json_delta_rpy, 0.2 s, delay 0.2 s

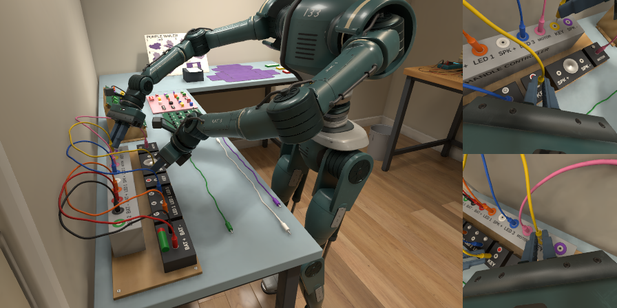R 658 -131 948, 54 45 -71, 64 -77 0, 11. L 548 -10 909, 53 -45 -72, -64 -77 0, 11. Base. Camera 609 776 1365, -31 -82 -48, -94 35 0

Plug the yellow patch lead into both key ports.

{"right": {"position": {"x": 0.1, "y": 0.4, "z": -4.2}, "grip": 0.00}, "left": {"position": {"x": 0.1, "y": 0.1, "z": -4.3}, "grip": 0.00}}
